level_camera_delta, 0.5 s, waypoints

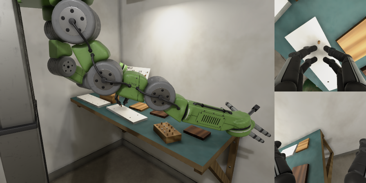R 497 359 747, 58 32 75, 60 45 -66, 126, tips 18 -101 127, 18 102 129, -18 102 129, -18 -102 129. L -112 445 1231, 0 100 1, 99 0 13, 16, tips 18 16 146, 18 -16 146, -18 -16 146, -18 16 146. Base. Camera 503, 0 28 96, 100 0 0

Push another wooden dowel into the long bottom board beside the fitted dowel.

R500500500t500500500i500500500m500500500r500500500 L601483338499539500501t500500500i500500500m500500500r500500500 B500500500
